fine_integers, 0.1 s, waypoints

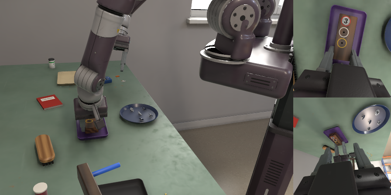R 471 154 176, -18 50 -85, -84 -52 -13, 60. L 409 350 35, 29 -28 -91, -68 -74 2, 43. Camera -82 858 484, 44 -78 -44, -86 -51 6
47143,15437,17604,-23932,12725,5758,5976,40892,34963,3522,27236,-10591,5683,4338

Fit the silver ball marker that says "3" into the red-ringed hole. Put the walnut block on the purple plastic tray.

47161,15449,17667,-23959,12618,5794,5976,40988,34802,2722,27232,-10658,5737,3027
